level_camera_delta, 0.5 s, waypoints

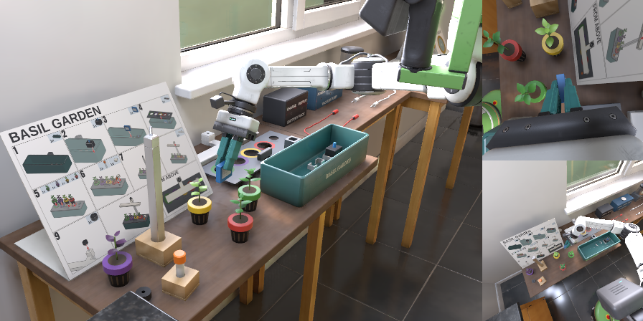R -29 508 1014, -27 87 -41, -84 0 55, 13. Base. Camera 604, 1 44 90, 100 -2 0

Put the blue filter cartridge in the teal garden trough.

R577441553499503500487 B500500500
